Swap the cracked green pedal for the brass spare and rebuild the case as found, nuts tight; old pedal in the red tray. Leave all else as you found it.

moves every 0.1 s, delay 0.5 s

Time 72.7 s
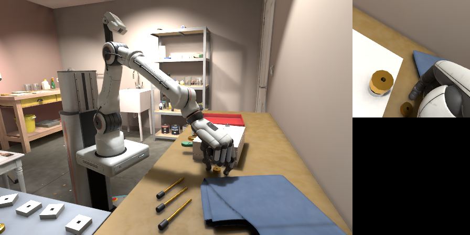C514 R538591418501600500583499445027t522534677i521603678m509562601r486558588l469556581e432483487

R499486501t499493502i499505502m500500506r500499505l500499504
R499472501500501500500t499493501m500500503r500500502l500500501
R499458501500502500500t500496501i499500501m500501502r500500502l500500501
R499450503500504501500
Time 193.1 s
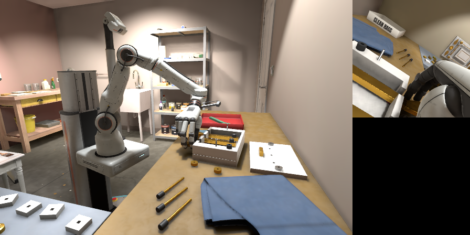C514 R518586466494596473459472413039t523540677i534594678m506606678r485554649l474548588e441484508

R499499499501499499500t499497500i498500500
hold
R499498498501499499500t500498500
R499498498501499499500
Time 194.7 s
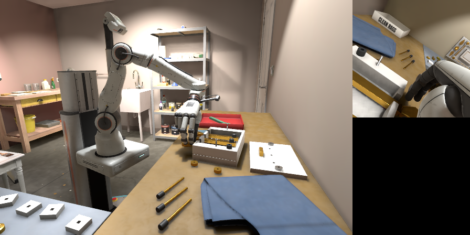C514 R518580466496597478463478410043t521538677i530595678m506608677r485553647l474548588e435482507

R500500500
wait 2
R499489500
R499480500
R499479500
R498483499
R499490499
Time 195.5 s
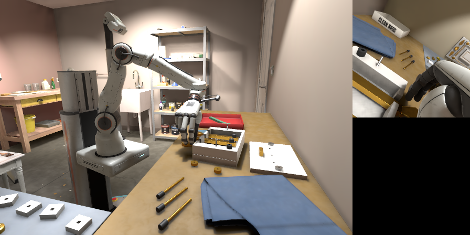C514 R518580466495597478463478410043t521538677i530595678m506608677r485553647l474548588e435482507

hold
hold
hold
Ri500501500
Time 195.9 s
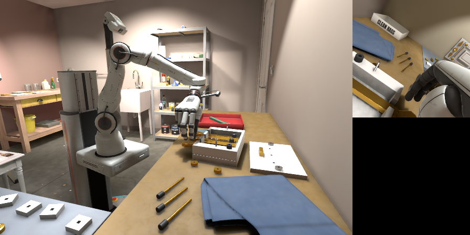C514 R518574466496597478463478410043t521538677i530595678m506608677r485553647l474548588e433481506

Rt500495501i499508501m500494498
Rt499479503i497525503m501472482r501497493l500501500
Rt500462502i494542501m502461459r501495471l499503499
Rt501457498i493541497m503464438r501500456l498505498
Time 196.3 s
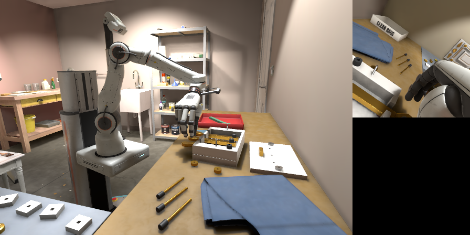C514 R518572466496597478463478410043t521538677i530595678m506608677r485553647l474548588e432481506

Rt501467495i495527494m502482455r500505462l497506497
Ri497512496m501494477r499509477
Rm500499491
Rm500501493
hold
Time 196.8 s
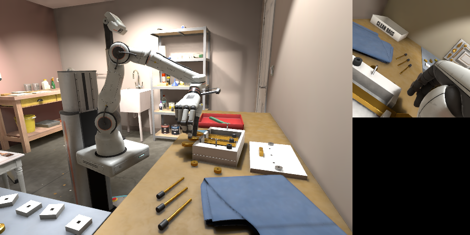C514 R518572466496597478463478410062t521517680i527621682m506579657r486549636l473549588e432481506

R499497499t500509502i500490502
R500487498500499500500t500515502i500484502
R503476496501497500500t500517501i500483501
R511474488502492500500t500512500i500487500
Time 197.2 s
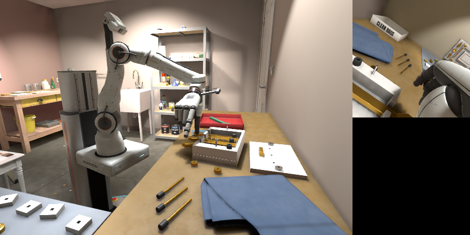C514 R518572466496597478463478410099t522485675i521649676m509561610r486556595l470555585e432481506

R520480480504487500500t500511500i500487500
R525489476505485501500t500512500i500486500
R525495476505484500500t500513500i500487500
R526499476505483500500t500511500i500487500
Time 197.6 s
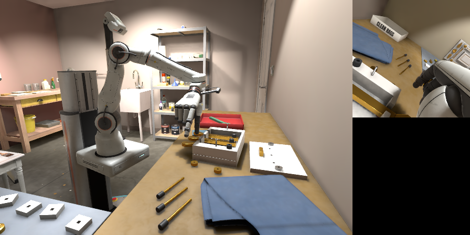C514 R518570465496597478463477410087t522492677i521639678m509562605r486557594l470555585e431481506

R525499476505483500500t500510500i500488500
R526499475504483499500t500510500i500488500
R526499476504484499500t500509500i500496500
R525499477505484499500t500510500i500496500
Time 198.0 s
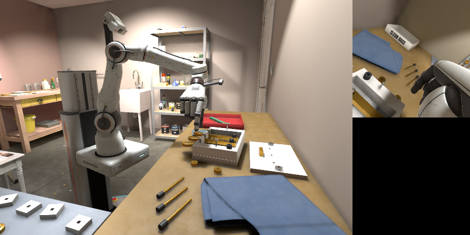C514 R526561459497598483479482404061t522509677i521620678m509562605r486557594l470555585e429480505

R525499476505484499500t500502500i500496500r500500499
R523500477504485499500t500512498i501483497m500500497r500500496l500501497
R520503480503487499500t500503500i500498500m500500501r500500499l500501500
R513509487502492498500t500511499i500493499m500500499r500500499l500500499
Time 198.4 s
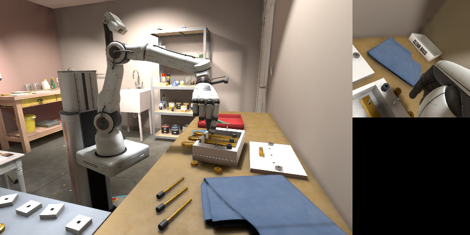C514 R538561448499599490504490401040t522522677i522605678m509562605r486557594l470555585e431481502

R506513494501496498500t500497501i499507502m500500502r500500502l500500502
R501510499
R499503500i499505501l501500501
R499499500500500499500
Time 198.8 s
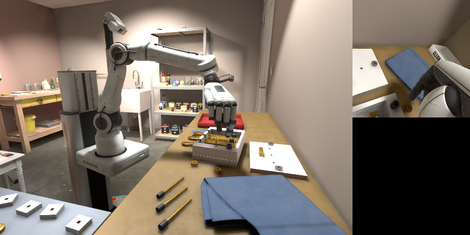C514 R549561439499600498528498404028t522531676i522597677m509562604r486557593l470555584e437483497

hold
hold
R499507501
R499515502
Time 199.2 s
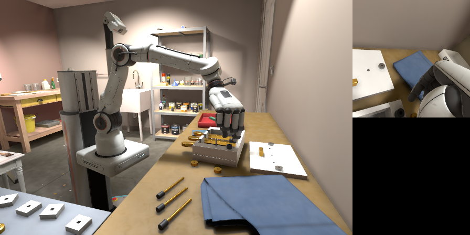C514 R553566435500600500536500407024t522535677i522598678m509562605r486557594l469556584e439484495

R499518501
R499514500
R498507500
R498502500
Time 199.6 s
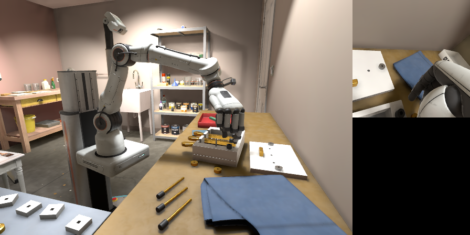C514 R553566435500600500536500407027t522533677i521600678m509562605r486557594l470556585e439484495

hold
hold
hold
hold
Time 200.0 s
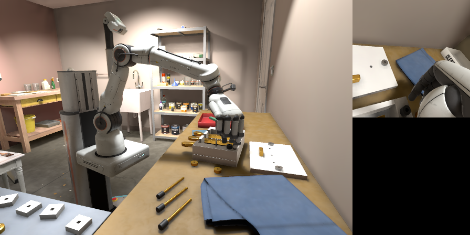C514 R553573436500600500536500407027t522533677i521600678m509562605r486557594l470556585e440484495

hold
R499498501
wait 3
Rt500507500i500494500
hold
Ri500493500
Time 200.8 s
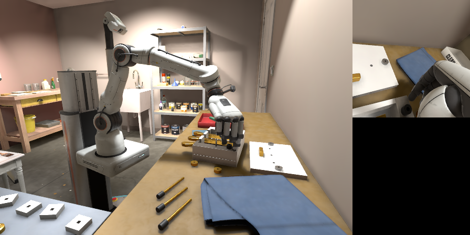C514 R553573436500600500536500407027t522533677i521600678m509562605r486557594l470556585e440484495

Rt500505500i500493500
Rt499504500i500493500
Rt499504500i500493500
Rt500504500i501493500
Rt500505500i501493500
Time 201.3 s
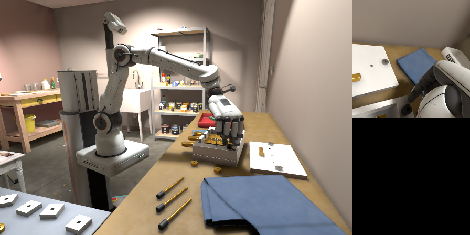C514 R553573436500600500536500407018t522539677i522595679m509562605r486557594l470556585e440484495

Rt500505500i501493500
Rt500503499i500495498r500500499
Rt501507498i501492497m500500496r500501496l500500497
Rt501511496i501489495r500500496l501500496
